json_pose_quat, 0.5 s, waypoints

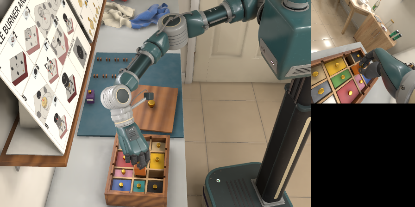R 569 203 116, 0 4 -100, -33 94 4, 5, tips 15 38 124, 23 57 125, 6 58 125, -10 40 61, -20 37 57. Base. Camera 647 893 1043, -13 -70 -70, -98 19 0
{"arm": {"position": [0.569, 0.203, 0.116], "rotation": [0.004, -0.169, 0.985, 0.020], "gripper": 0.005, "thumb": [0.015, 0.038, 0.124], "index": [0.023, 0.057, 0.125], "middle": [0.006, 0.058, 0.125], "ring": [-0.010, 0.040, 0.061], "little": [-0.020, 0.037, 0.057]}, "base": [0.000, 0.000, 0.000]}

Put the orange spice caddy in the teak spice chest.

{"arm": {"position": [0.569, 0.203, 0.103], "gripper": 0.000, "thumb": [0.016, 0.047, 0.121], "index": [0.022, 0.053, 0.123], "middle": [0.006, 0.053, 0.123], "little": [-0.019, 0.037, 0.057]}}
